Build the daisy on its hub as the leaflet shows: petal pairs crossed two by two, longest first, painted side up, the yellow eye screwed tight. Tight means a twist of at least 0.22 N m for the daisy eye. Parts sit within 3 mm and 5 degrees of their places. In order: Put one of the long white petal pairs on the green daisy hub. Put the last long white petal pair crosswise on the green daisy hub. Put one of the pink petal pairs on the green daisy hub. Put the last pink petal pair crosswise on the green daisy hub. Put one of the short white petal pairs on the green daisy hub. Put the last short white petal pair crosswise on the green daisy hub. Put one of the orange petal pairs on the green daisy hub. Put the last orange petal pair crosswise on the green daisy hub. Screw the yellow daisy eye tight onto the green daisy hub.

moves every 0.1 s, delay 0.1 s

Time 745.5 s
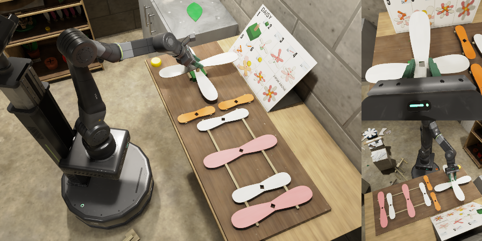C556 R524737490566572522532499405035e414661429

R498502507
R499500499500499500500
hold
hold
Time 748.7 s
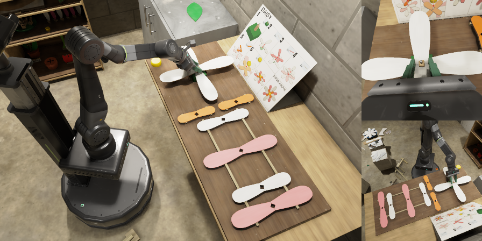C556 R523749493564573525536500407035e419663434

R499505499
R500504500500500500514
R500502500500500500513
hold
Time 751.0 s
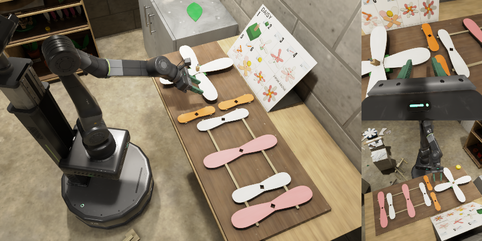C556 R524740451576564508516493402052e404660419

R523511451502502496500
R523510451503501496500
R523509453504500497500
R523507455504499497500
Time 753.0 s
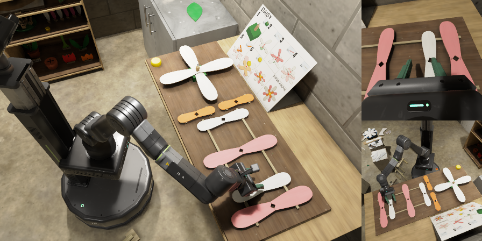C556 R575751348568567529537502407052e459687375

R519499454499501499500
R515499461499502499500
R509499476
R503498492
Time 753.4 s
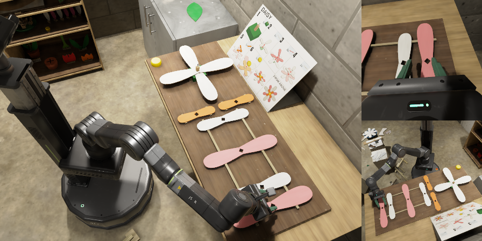C556 R583751329568568528537501407052e467702362

R500498500
hold
hold
hold
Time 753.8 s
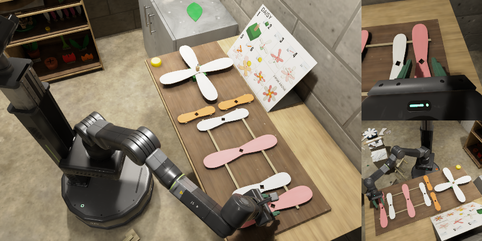C556 R584751326568568527536501407052e468704361

R499499502
R499498503
R499498503
hold
hold
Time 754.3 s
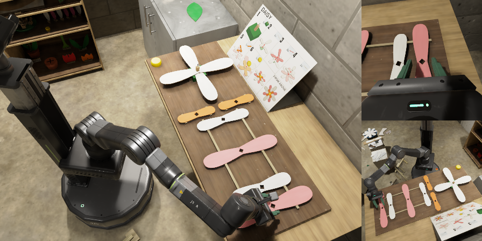C556 R584751327568568527536501407052e468704361

R503505502499500499500
R506511504
R507514505
R506512504
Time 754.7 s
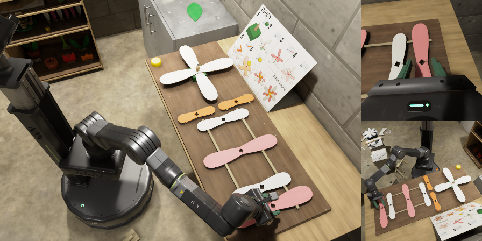C556 R585753327569567526536500407052e468705361

R504509503
R502505502
hold
hold
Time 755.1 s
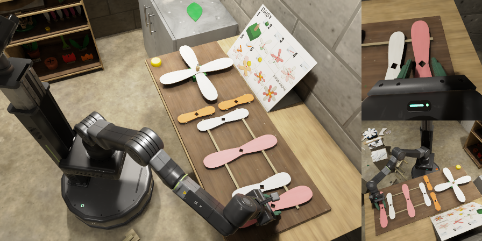C556 R587758328569567527536500407052e470706361

R499499501500500500460
R499499501500500500460
R500499501500500500460
hold
R499499501500500500460
R499499501500500500490
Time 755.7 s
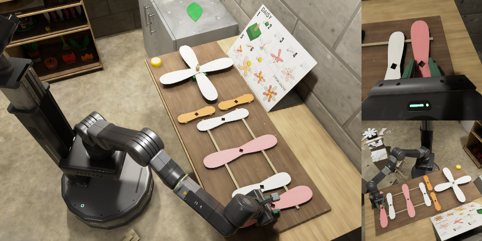C556 R587758328569567527536500407035e470707361

R499499501500500500490
R499499501500500500490
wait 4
R499493501
R498485502
R494479510
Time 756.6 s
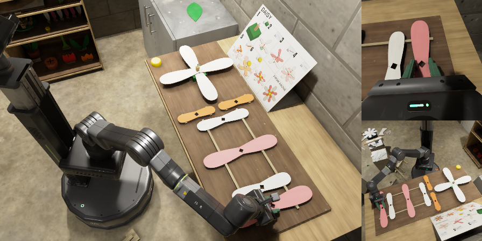C556 R587757328569567527536500407035e470707361

R490477521499501500500
R484480532499502500500
R480486540500503500500
R477492545501504500500
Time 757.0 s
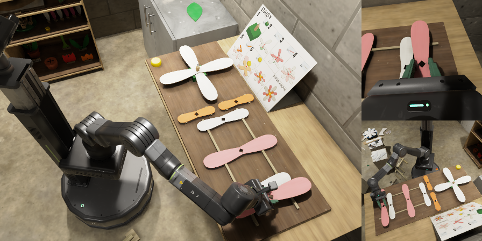C556 R584749336569568525535500406035e465696368

R474496547500505499500
R473499548500506498500
R472501547501506498500
R472502547501507497500
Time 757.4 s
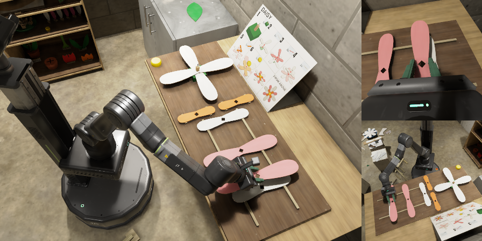C556 R573747355572566520527499404035e454680383

R472501546501509497500
R472501546501510497500
R472501546501510497500
R473500547501510497500
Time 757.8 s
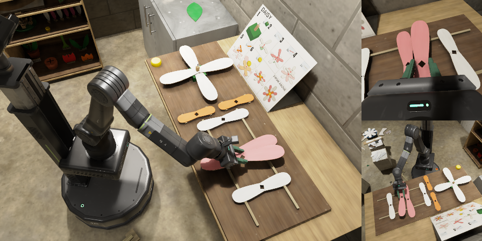C556 R562748375577562512515500401035e441670398

R474499547501511498500
R475499547500511499500
R476499547499510499500
R478499548499510500500
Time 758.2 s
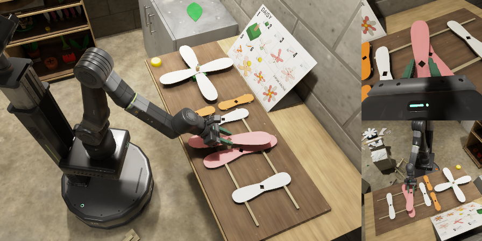C556 R551748395580560500499501400035e429664411

R480499549499509500500
R482499550499509500500
R483500551499508501500
R485499551500508503500
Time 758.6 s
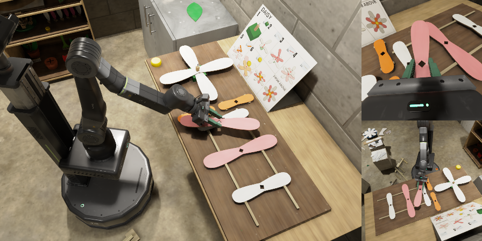C556 R542747416580559487485499401035e421662419

R487496551501508503500
R488492552502507503500
R488490551502506503500
R488487551502505503500
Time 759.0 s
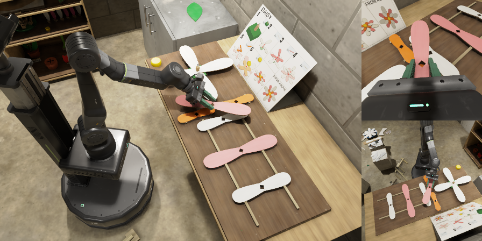C556 R537746438576562479473499404035e419662425

R488485550502505503500
R488483550501505503500
R487484550501504502500
R487486549501503501500
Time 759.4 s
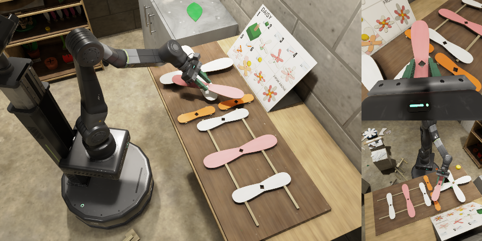C556 R531740460571566474466500406035e420663432

R487489548501503501500
R488495545
R488501541500502500500
R490506534500502500500
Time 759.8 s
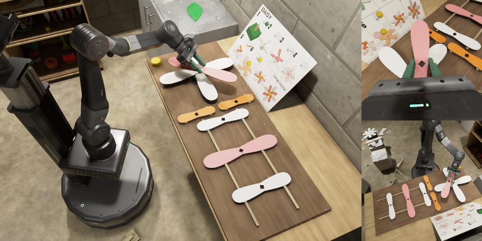C556 R526735481569567472462500408035e422664441

R492509527
R495506514
R498502504500500500500
hold
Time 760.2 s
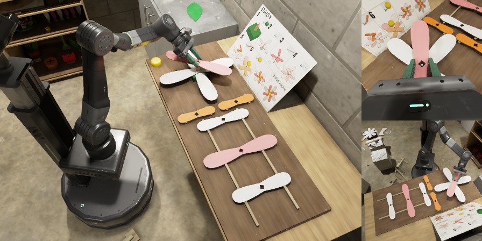C556 R523739493568567470460500408035e424667448

R500499499
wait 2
R500499498
R500499497
hold
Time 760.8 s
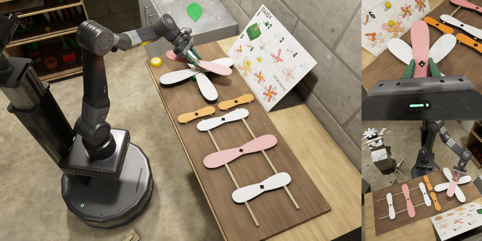C556 R523738492568567470460500408035e424667448

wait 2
R500500499
R500501500
R500503500
R499504500
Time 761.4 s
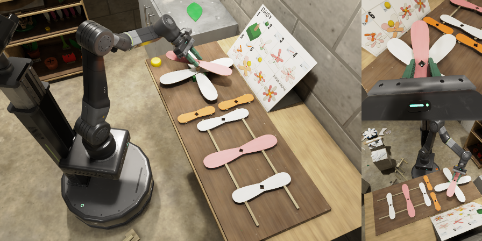C556 R523739492568567470460500408035e424667448

R499504499
R499504499
R500505499500500501500
R500505499
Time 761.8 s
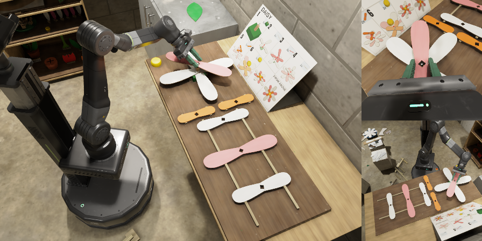C556 R523741492568567470460500408035e425667449

R500505499
R499505499
R499504500
R499504500
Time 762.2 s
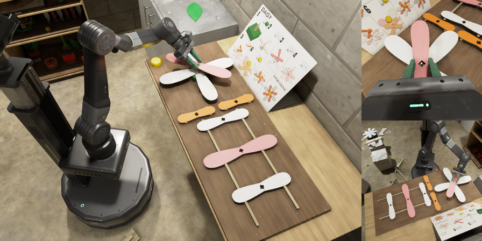C556 R523743492567568470460500408035e426668449

R500504499
R500504499
R500504499
R499505499
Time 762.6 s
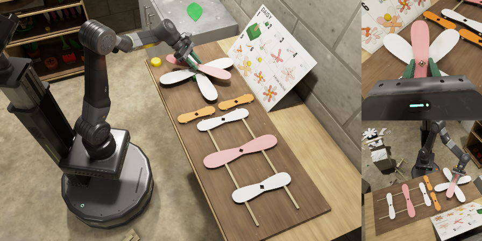C556 R523745492567568470460500408035e426668450

R499505499
R500504499
R500504499
R500504499
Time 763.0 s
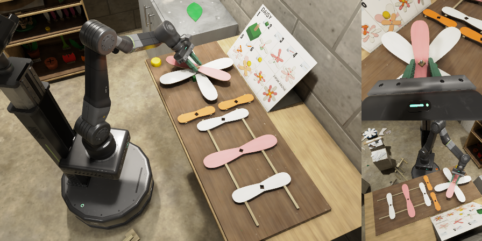C556 R523747492567568470460500408035e427668451

R499504499
R499505499
R499504499500500500514
R500502499500500500513
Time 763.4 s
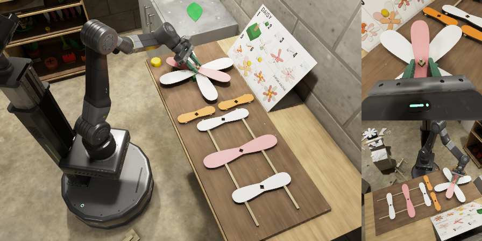C556 R523750492567568470460500408035e427669451

hold
hold
hold
hold
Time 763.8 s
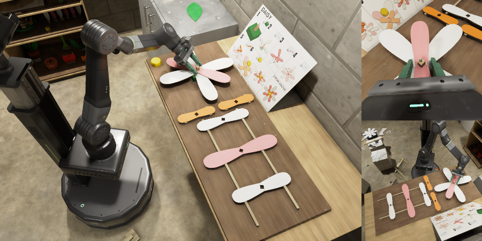C556 R523750492567568470460500408048e427669452

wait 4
R499501500
hold
hold
hold
R498496500500500500504
R494489501
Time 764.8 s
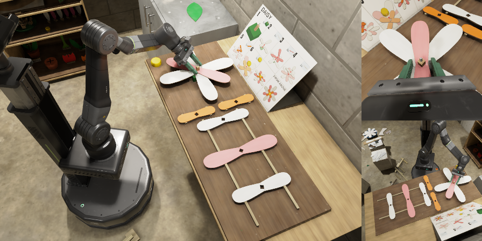C556 R523750492568567470460500408048e427669452

R489480503
R485474504
R487471495501498498500
R491473483502495496500
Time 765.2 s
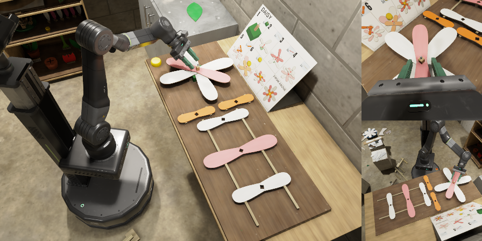C556 R518742494568567471460500408052e424667449

R498479469501493495500
R504488462500491494500
R511497456500491494500
R514505452499491494500
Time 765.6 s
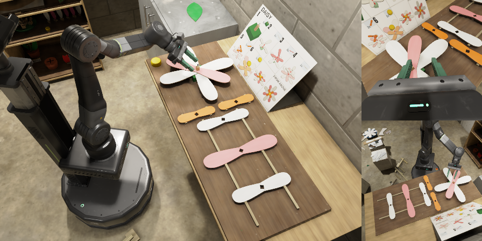C556 R518734481576562480471504404052e416662436

R517510450498491495500
R518513451497491496500
R520514452497491497500
R520515453497491498500
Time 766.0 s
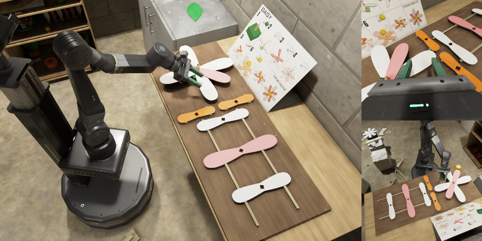C556 R526739460582556488484502401052e412661425

R521515453497492500500
R522514453498492502500
R522512453499492503500
R522510453500492503500
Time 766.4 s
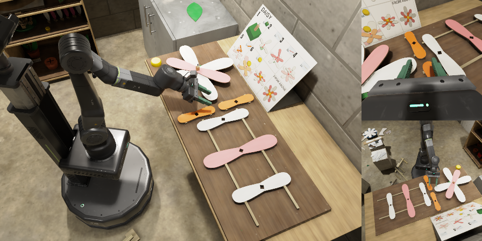C556 R535745440582557497497499400052e414661422

R523509454501491504500
R524508454501490504500
R524506454501490504500
R523505453501490504500
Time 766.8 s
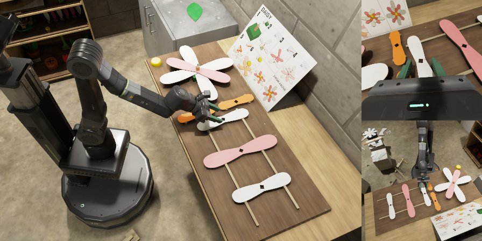C556 R545749420578562509511500401052e423662417

R522503452500490504500
R522502453499489505500
R521501454498490506500
R520500455498491506500
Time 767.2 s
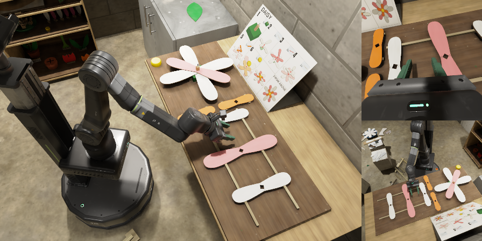C556 R555751400571567520526501404052e435666407

R517499461498492505500
R513499469498494504500
R507499483498497503500
hold
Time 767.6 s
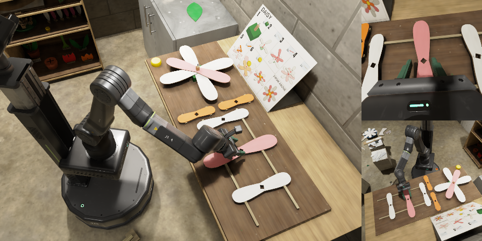C556 R561751384564573525536500407052e445671397

hold
R499499501
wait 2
R499499501
R499498502
hold
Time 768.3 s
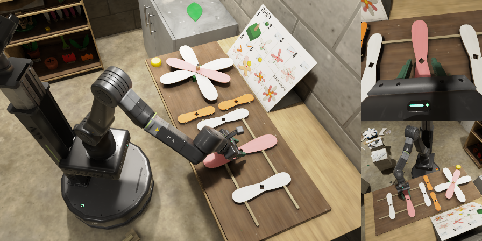C556 R562751384563573525536500407052e445672396

hold
hold
R502506502
R505512504500500499500
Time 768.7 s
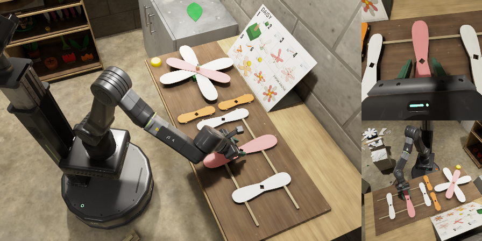C556 R562751384563573525536500407052e445672396

R507514504
R506512504
R504509503
R502505502
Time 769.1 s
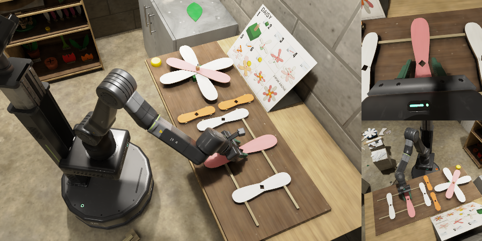C556 R565757386564573525536500407052e449674396

R501501500
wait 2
R499499501500500500460
R499499501500500500460
R499499501500500500460
hold
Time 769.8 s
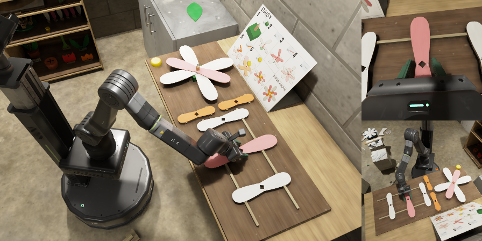C556 R565758386564573525536500407052e450674395

hold
R499500500500500500465
hold
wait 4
R499493500
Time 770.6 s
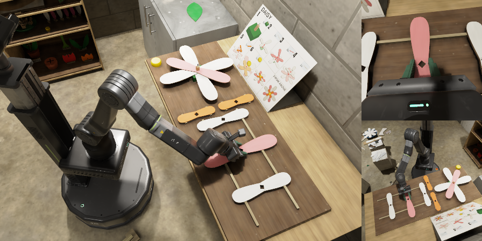C556 R565758386564573525536500407035e450674395

R499486502
R496481512500498500500
R491481525500496500500
R487481536500494500500
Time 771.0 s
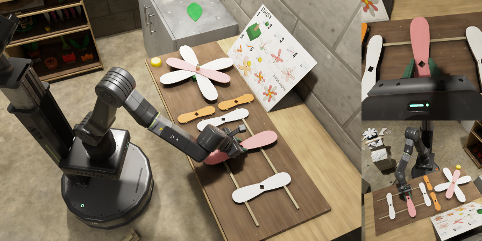C556 R564752389563573526538500407035e448673397

R485481543500492500500
R483483548500491500500
R481485551500490500500
R480485552500489500500
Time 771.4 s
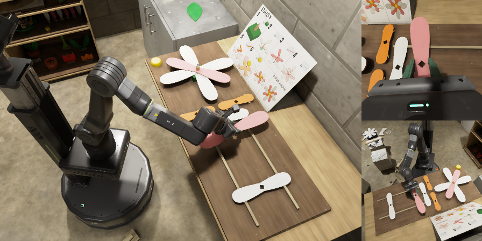C556 R558745408560573533548500412035e441668404

R479486552500489500500
R479487552501489500500
R479489552501488500500
R478490552500487500500
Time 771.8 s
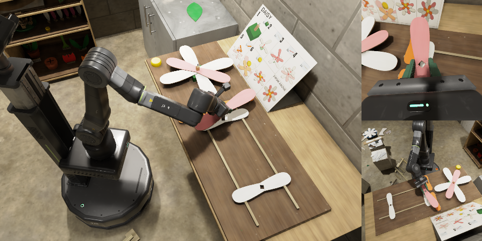C556 R550740430554573542562500421035e434665411

R477491552500487500500
R477492552501488500500
R478492552501488500500
R478493551501488500500
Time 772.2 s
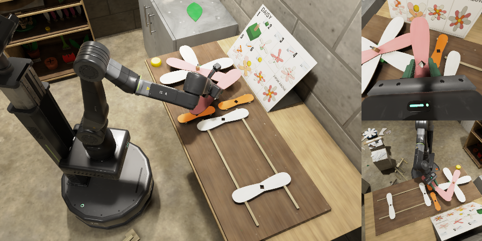C556 R540736452545573551575500434035e428663416

R477495551501488500500
R476497552501488500500
R477499551500489500500
R478502548500490500500
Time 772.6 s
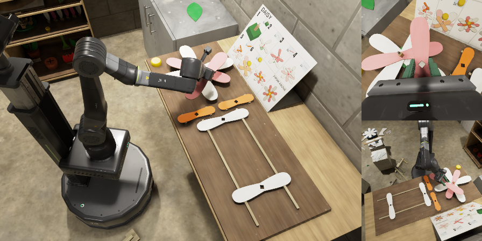C556 R531735475536573558585500448035e426663420

R480505544501491500500
R484508537501493500500
R488508529500494500500
R493505516
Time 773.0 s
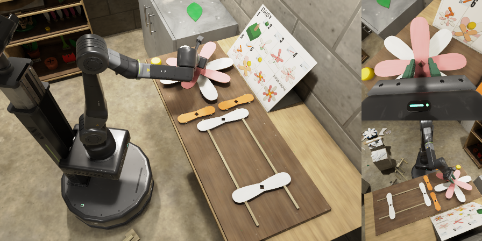C556 R523738492529573562591500458035e427663424

hold
hold
R499499499
hold
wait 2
